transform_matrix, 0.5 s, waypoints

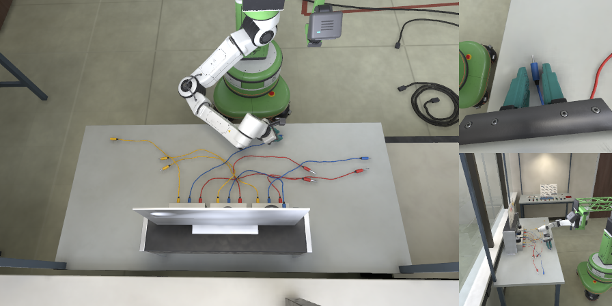R 682 77 26, -19 54 -82, 94 34 0, 24. Base. Camera 1250 -87 1181, -39 -4 -92, 0 100 -4
matrix: -0.278 0.941 -0.194 0.682 0.772 0.339 0.538 0.077 0.572 -0.001 -0.820 0.026; gripper: 0.024
base: 0.000 0.000 0.000

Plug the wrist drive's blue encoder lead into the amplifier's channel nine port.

matrix: -0.277 0.941 -0.193 0.680 0.772 0.338 0.538 0.081 0.572 0.000 -0.820 0.017; gripper: 0.000
